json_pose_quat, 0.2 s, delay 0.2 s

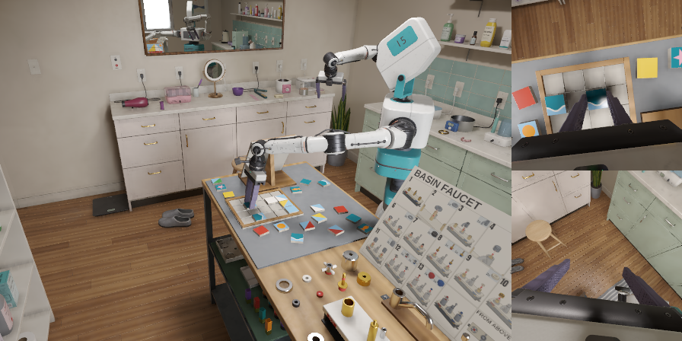R 441 -283 337, 0 -50 -87, -100 0 0, 128. L 612 503 35, 12 12 -98, 71 -71 0, 46. Base. Camera 101 1706 850, 33 -83 -45, -93 -38 1
{"right": {"position": [0.441, -0.283, 0.337], "rotation": [0.183, 0.682, -0.683, 0.183], "gripper": 0.128}, "left": {"position": [0.612, 0.503, 0.035], "rotation": [0.032, -0.921, -0.380, -0.081], "gripper": 0.046}, "base": [0.000, 0.000, 0.000]}

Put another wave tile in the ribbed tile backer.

{"right": {"position": [0.441, -0.283, 0.336]}, "left": {"position": [0.612, 0.501, 0.038], "gripper": 0.036}}
